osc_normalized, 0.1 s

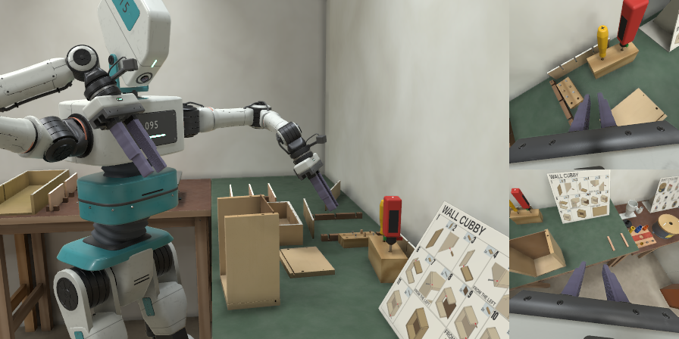R 431 -267 383, 56 15 -82, 26 -97 0, 40. L 503 401 156, 50 16 -85, 25 -97 -3, 18. Base. Camera 1190 -973 577, -57 80 -20, 82 58 -2

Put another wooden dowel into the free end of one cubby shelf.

[0.000, 0.000, 0.000, 0.000, 0.000, 0.000, 0.37, 0.006, 0.149, -0.075, -0.002, -0.018, 0.122, 0.72, 0.000, 0.000, 0.000]
